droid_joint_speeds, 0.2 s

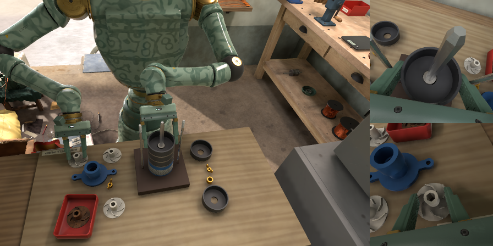R joints 38 65 -69 123 24 -67 -83, 463 -293 38, 71 0 -71, -1 -100 -1, 42. L joints 76 13 -83 101 61 -111 -60, 554 -4 177, 72 0 -69, 0 -100 1, 87. Torso joints 329. Base. Camera 998 -91 782, -63 22 -74, 23 97 10

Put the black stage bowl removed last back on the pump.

[-0.01, -0.01, 0.00, 0.01, -0.04, -0.03, 0.02, 0.98, 0.01, -0.01, 0.01, -0.03, 0.01, 0.02, -0.02, 0.07, 0.000, 0.000, 0.000, 0.00]
